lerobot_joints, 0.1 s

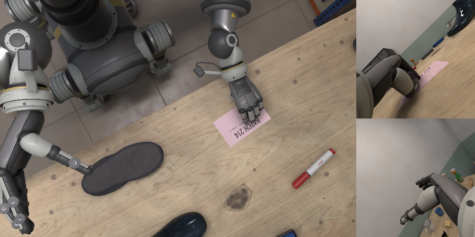R joints 138 32 -98 133 -147 115 3, 524 -83 505, 96 29 0, 28 -95 16, 81, tips 13 -10 103, 18 89 104, 3 90 105, -11 90 102, -24 88 86. L joints 4 46 -19 116 -21 -30 64, 563 258 7, 64 -4 -76, -76 7 -64, 0, tips 18 -37 67, 14 -44 106, 5 -37 62, -8 -33 56, -19 -32 50. Torso joints 261. Camera 534 84 998, -5 3 -100, 46 89 0
{"right_j1.pos": 138.0, "right_j2.pos": 32.5, "right_j3.pos": -98.2, "right_j4.pos": 132.9, "right_j5.pos": -146.8, "right_j6.pos": 115.1, "right_j7.pos": 2.7, "right_grip.pos": 100, "right_thumb_x.pos": 12.5, "right_thumb_y.pos": -10.4, "right_thumb_z.pos": 103.3, "right_index_x.pos": 17.7, "right_index_y.pos": 89.0, "right_index_z.pos": 104.3, "right_middle_x.pos": 3.3, "right_middle_y.pos": 89.6, "right_middle_z.pos": 105.3, "right_ring_x.pos": -10.5, "right_ring_y.pos": 89.9, "right_ring_z.pos": 102.2, "right_little_x.pos": -23.6, "right_little_y.pos": 87.8, "right_little_z.pos": 85.8, "left_j1.pos": 4.0, "left_j2.pos": 46.0, "left_j3.pos": -19.3, "left_j4.pos": 115.7, "left_j5.pos": -21.5, "left_j6.pos": -30.1, "left_j7.pos": 64.2, "left_grip.pos": 0, "left_thumb_x.pos": 17.5, "left_thumb_y.pos": -36.8, "left_thumb_z.pos": 67.4, "left_index_x.pos": 13.9, "left_index_y.pos": -43.5, "left_index_z.pos": 105.6, "left_middle_x.pos": 4.9, "left_middle_y.pos": -36.6, "left_middle_z.pos": 62.3, "left_ring_x.pos": -8.5, "left_ring_y.pos": -33.3, "left_ring_z.pos": 55.8, "left_little_x.pos": -18.7, "left_little_y.pos": -32.5, "left_little_z.pos": 50.3, "t1.pos": 260.9}

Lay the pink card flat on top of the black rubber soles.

{"right_j1.pos": 138.0, "right_j2.pos": 32.5, "right_j3.pos": -98.2, "right_j4.pos": 132.9, "right_j5.pos": -146.8, "right_j6.pos": 115.1, "right_j7.pos": 2.7, "right_grip.pos": 100, "right_thumb_x.pos": 12.5, "right_thumb_y.pos": -10.3, "right_thumb_z.pos": 103.3, "right_index_x.pos": 17.8, "right_index_y.pos": 89.0, "right_index_z.pos": 104.3, "right_middle_x.pos": 3.3, "right_middle_y.pos": 89.6, "right_middle_z.pos": 105.3, "right_ring_x.pos": -10.6, "right_ring_y.pos": 89.9, "right_ring_z.pos": 102.2, "right_little_x.pos": -23.7, "right_little_y.pos": 87.8, "right_little_z.pos": 85.8, "left_j1.pos": -1.6, "left_j2.pos": 46.2, "left_j3.pos": -16.4, "left_j4.pos": 119.4, "left_j5.pos": -23.5, "left_j6.pos": -30.3, "left_j7.pos": 65.0, "left_grip.pos": 0, "left_thumb_x.pos": 18.2, "left_thumb_y.pos": -36.8, "left_thumb_z.pos": 67.4, "left_index_x.pos": 13.9, "left_index_y.pos": -41.5, "left_index_z.pos": 104.6, "left_middle_x.pos": 4.9, "left_middle_y.pos": -36.6, "left_middle_z.pos": 62.2, "left_ring_x.pos": -8.5, "left_ring_y.pos": -33.3, "left_ring_z.pos": 55.7, "left_little_x.pos": -18.7, "left_little_y.pos": -32.5, "left_little_z.pos": 50.3, "t1.pos": 260.9}
